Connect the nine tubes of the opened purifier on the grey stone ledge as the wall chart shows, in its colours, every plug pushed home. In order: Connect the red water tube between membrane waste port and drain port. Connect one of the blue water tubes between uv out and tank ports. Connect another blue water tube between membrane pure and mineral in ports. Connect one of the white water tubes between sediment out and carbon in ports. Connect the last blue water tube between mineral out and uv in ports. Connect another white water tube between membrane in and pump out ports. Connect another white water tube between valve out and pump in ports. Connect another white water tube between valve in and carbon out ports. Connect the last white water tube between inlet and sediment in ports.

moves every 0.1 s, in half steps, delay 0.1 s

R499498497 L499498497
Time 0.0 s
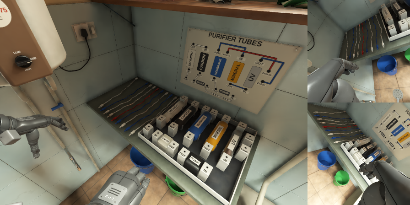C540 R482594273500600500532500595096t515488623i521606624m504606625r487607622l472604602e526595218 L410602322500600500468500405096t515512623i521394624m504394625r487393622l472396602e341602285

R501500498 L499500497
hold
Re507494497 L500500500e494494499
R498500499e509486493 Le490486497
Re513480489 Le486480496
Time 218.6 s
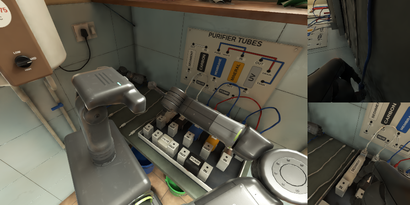C540 R515614370471594520556500583030t515524624i523569626m506569625r490541566l479539560e567573279 L483658507556556561426500568003t516466623i516441625m507455564r490458557l478458552e410621426

L492434486486496512500
L493420480482494515500
L493412477478494517500
L491402472476492521500
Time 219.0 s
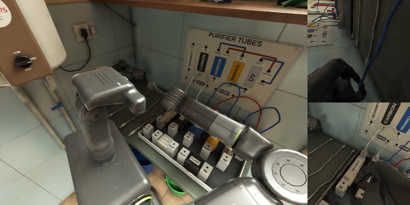C540 R515614370471594520556500583030t515524624i523569626m506569625r490541566l479539560e567573279 L482647504550566557425500566003t516466623i516441625m507455563r490457556l478458551e409617426

L492398467472490523500
L492398463470488524500t501487496i502513495
L495402457468486523500
L495410453468484523500t501484495i502516494
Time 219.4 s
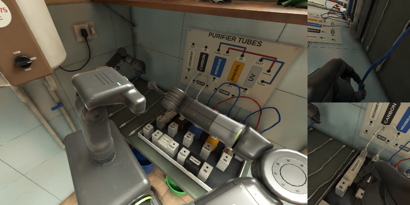C540 R515614370471594520556500583030t515524624i523569626m506569625r490541566l479539560e567573279 L480629499536581547421501561003t516466623i516441625m507455563r490457556l478458551e414610428

L498414450468484523500t502481493i503519492
L498420445466484522500t502478492i504521491
L499424443466482522500t503475490i505524489
L500428442465482519500t503472488i505526487
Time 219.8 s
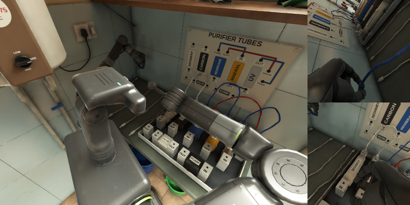C540 R515614370471594520556500583030t515524624i523569626m506569625r490541566l479539560e567573279 L478614489520593531415501553002t515466624i516442624m507455563r490457556l478458551e422602429

L501430440466480517500e528454496
L500436437467480515500t502480492i504520492r500499499e519460495
L500438437467478515500t502488496i502512496m500499499l500499499e514466492
L499442436466478514500t501489497e510470492
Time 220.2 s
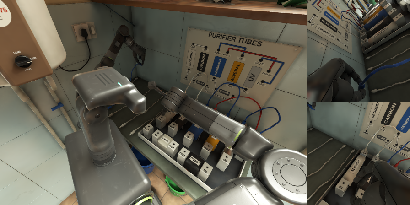C540 R515614370471593520556500583030t515524624i523569626m506569625r490541566l479539560e567573279 L478601478506599511409501541002t515465623i518442625m507455563r490457556l478458551e427594428

L501442436465478512500t503490496e501466491
L501446433466476510500t503489496m500500501l501500500e485468491
L501448433467474508500e476476490
L499452432466474506500i501511496e470488491
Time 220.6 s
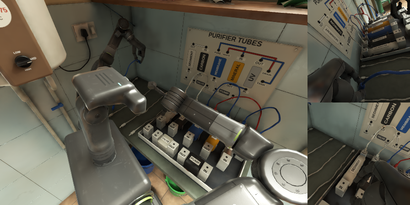C540 R515614370471594520556500583030t515524624i523569626m506569625r490541566l479539560e567573279 L478591465498599489404501527003t515466624i517442625m507454562r490457555l478457550e427588427

L497454431466474506500
L498456429467472504500
L499456427468470502500
L500458426469470500500
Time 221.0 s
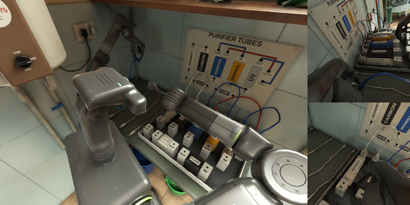C540 R515614370471594520556500583030t515524624i523569626m506569625r490541566l479539560e567573279 L477582452498595468400501509003t516466623i516442625m507455563r490457555l478458550e422587425

L499460425472470500500t502486496i502513496
L496462428475470499500t502488496i502511496
L496466432478472498500
L498470441480474498500t501485495i502515494
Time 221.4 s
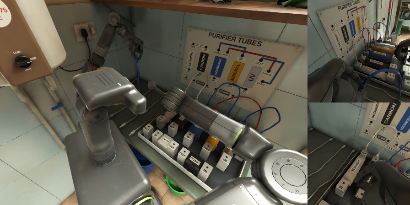C540 R515614370471594520556500583030t515524624i523569626m506569625r490541566l479539560e567573279 L478575438506588452401501489003t516466624i516441625m507455563r490457555l478458550e414590425

L500476446483478497500t501489497i502512496
L501480456488482497500
L500484465492486498500
L499488474494488499500
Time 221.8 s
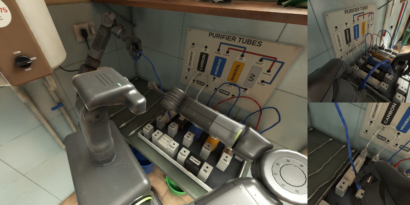C540 R515614370471594520556500583030t515524624i523569626m506569625r490541566l479539560e567573279 L478570428515582444403500475003t516466624i516441625m507455563r490457555l478458550e409593424

L500492481496492500500
L500494488
hold
hold
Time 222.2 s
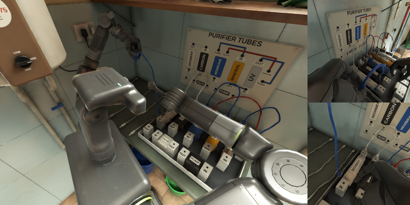C540 R515614370471594520556500583030t515524624i523569626m506569625r490541566l479539560e567573279 L478569424518580443405500469003t517466624i517441625m507455563r490457555l478458550e407594423

hold
hold
hold
hold
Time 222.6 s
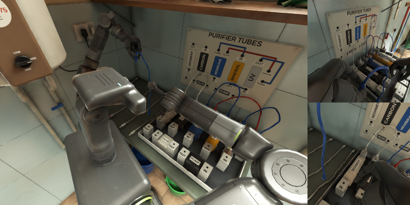C540 R515614370471594520556500583030t515524624i523569626m506569625r490541566l479539560e567573279 L478568424518580443405500469003t517466624i517441625m507455563r490457555l478458550e407594423

hold
Lt500488496
hold
hold
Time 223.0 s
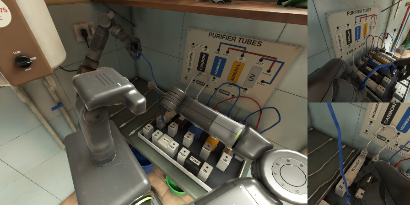C540 R515614370471594520556500583030t515524624i523569626m506569625r490541566l479539560e567573279 L478568424518580443405500469003t517466624i517441625m507455563r490457555l478458550e407594423

hold
hold
hold
hold
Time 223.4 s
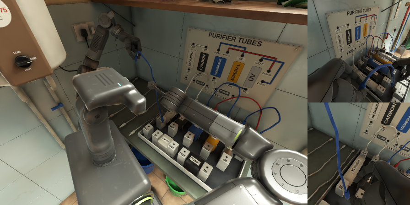C540 R515614370471594520556500583030t515524624i523569626m506569625r490541566l479539560e567573279 L478569424518580443405500469003t516466624i517441625m507455563r490457555l478458550e407594423

hold
hold
hold
hold
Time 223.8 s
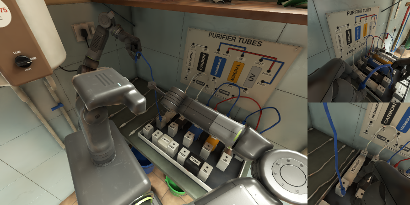C540 R515614370471594520556500583030t515524624i523569626m506569625r490541566l479539560e567573279 L478569424518580443405500469003t516466624i517441625m507455563r490457555l478458550e407594423

hold
hold
hold
hold
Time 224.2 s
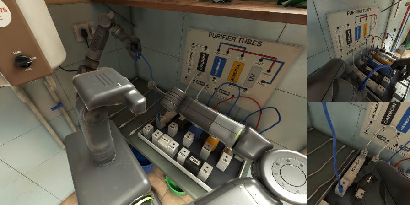C540 R515614370471594520556500583030t515524624i523569626m506569625r490541566l479539560e567573279 L478569424518580443405500469003t516466624i517441625m507455563r490457555l478458550e407594423

hold
hold
hold
hold
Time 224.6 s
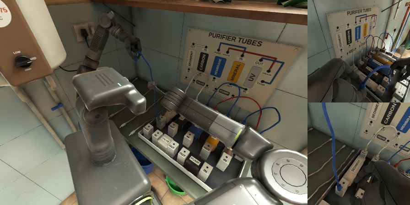C540 R515614370471594520556500583030t515524624i523569626m506569625r490541566l479539560e567573279 L478569424518580443405500469003t516466624i517441625m507455563r490457555l478458550e407594423

hold
hold
hold
hold
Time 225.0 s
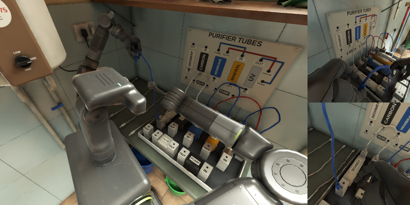C540 R515614370471594520556500583030t515524624i523569626m506569625r490541566l479539560e567573279 L478569424518580443405500469003t516466624i517441625m507455563r490457555l478458550e407594423

hold
hold
hold
hold
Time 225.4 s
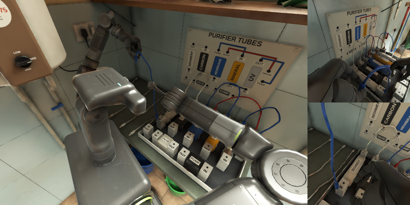C540 R515614370471594520556500583030t515524624i523569626m506569625r490541566l479539560e567573279 L478569424518580443405500469003t516466624i517441625m507455563r490457555l478458550e407594423

hold
hold
hold
hold
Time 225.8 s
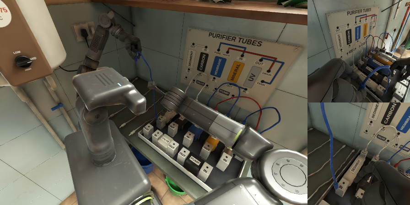C540 R515614370471594520556500583030t515524624i523569626m506569625r490541566l479539560e567573279 L478569424518580443405500469003t516466624i517441625m507455563r490457555l478458550e407594423

hold
hold
hold
hold
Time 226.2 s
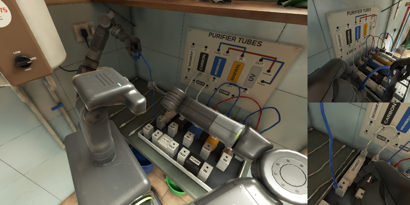C540 R515614370471594520556500583030t515524624i523569626m506569625r490541566l479539560e567573279 L478569424518580443405500469003t516466624i517441625m507455563r490457555l478458550e407594423

hold
hold
hold
hold
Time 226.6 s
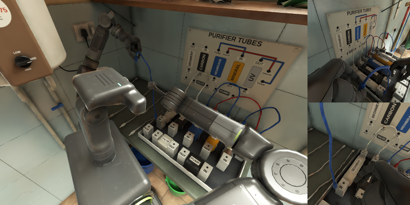C540 R515614370471594520556500583030t515524624i523569626m506569625r490541566l479539560e567573279 L478569424518580443405500469003t516466624i517441625m507455563r490457555l478458550e407594423

hold
hold
hold
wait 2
Lt499489496i501512495
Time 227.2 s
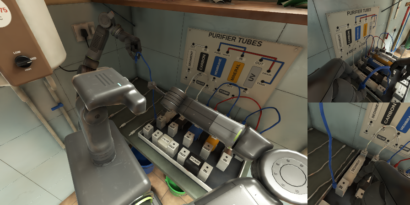C540 R515614370471594520556500583030t515524624i523569626m506569625r490541566l479539560e567573279 L478569424518580443405500469003t516466624i517441625m507455563r490457555l478458550e407594423

hold
hold
hold
hold
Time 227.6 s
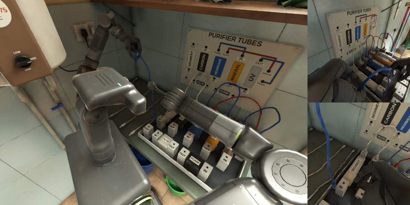C540 R515614370471594520556500583030t515524624i523569626m506569625r490541566l479539560e567573279 L478569424518580443405500469003t515466624i516442624m507455563r490457555l478458550e407594423

hold
hold
hold
hold
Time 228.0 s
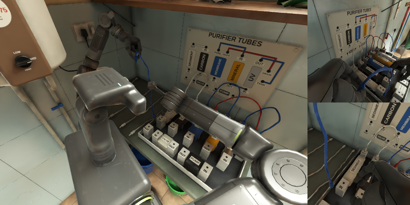C540 R515614370471594520556500583030t515524624i523569626m506569625r490541566l479539560e567573279 L478569424518580443405500469003t515466624i516442624m507455563r490457555l478458550e407594423

hold
hold
Lt502488496i502511496
hold
